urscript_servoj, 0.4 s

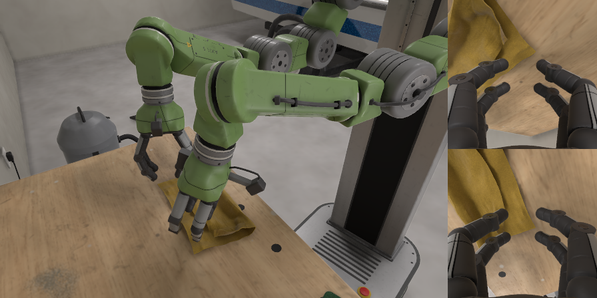R joints 5 33 48 34 135 138 162, 669 -220 944, 12 12 -99, 80 -60 3, 35, tips 18 -25 146, 18 26 147, -18 26 146, -18 -25 146. L joints -20 69 -1 38 150 112 12, 720 -70 944, 18 -20 -96, 88 47 7, 35, tips 18 25 147, 18 -26 147, -18 -25 146, -18 25 146. Torso joints 645. Camera 943 247 1364, -56 -59 -58, -71 70 -3
servoj([0.0925, 0.5737, 0.8369, 0.5952, 2.3605, 2.4107, 2.8225]) # right
rq_move(185) # right
set_thumb([0.018, -0.025, 0.146]) # right
set_index([0.018, 0.026, 0.147]) # right
set_middle([-0.018, 0.026, 0.146]) # right
set_ring([-0.018, -0.025, 0.146]) # right
servoj([-0.3513, 1.2033, -0.0205, 0.6658, 2.6262, 1.9599, 0.2078]) # left
rq_move(184) # left
set_thumb([0.018, 0.025, 0.147]) # left
set_index([0.018, -0.026, 0.147]) # left
set_middle([-0.018, -0.025, 0.146]) # left
set_ring([-0.018, 0.025, 0.146]) # left
set_torso([0.645])

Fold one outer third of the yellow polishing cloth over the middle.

servoj([0.0847, 0.6393, 0.7812, 0.5673, 2.3290, 2.4253, 2.9305]) # right
rq_move(184) # right
set_index([0.018, 0.026, 0.146]) # right
set_ring([-0.018, -0.025, 0.147]) # right
servoj([-0.3629, 1.2462, -0.0560, 0.6378, 2.6209, 1.8973, 0.6481]) # left
set_thumb([0.019, 0.025, 0.147]) # left
set_middle([-0.018, -0.025, 0.147]) # left
set_ring([-0.018, 0.025, 0.147]) # left
